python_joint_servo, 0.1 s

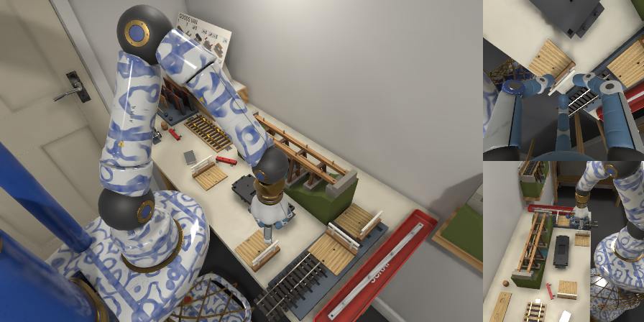R joints -14 29 -66 136 44 43 3, 283 -205 120, 0 4 -100, 2 -100 -4, 33, tips 0 -24 146, 21 12 146, -21 12 146. Torso joints 573. Base. Camera -23 -452 778, 49 51 -71, 64 -76 -10
arm.servo_j([-0.246, 0.509, -1.159, 2.372, 0.769, 0.744, 0.056])
arm.gripper.move(0.033)
arm.move_thumb(0.000, -0.024, 0.146)
arm.move_index(0.021, 0.012, 0.146)
arm.move_middle(-0.021, 0.012, 0.146)
torso.move(0.573)
base.move(0.000, 0.000, 0.000)

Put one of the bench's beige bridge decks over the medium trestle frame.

arm.servo_j([-0.129, 0.546, -1.110, 2.421, 0.875, 0.686, 0.017])
arm.move_thumb(0.000, -0.025, 0.146)
arm.move_index(0.022, 0.012, 0.146)
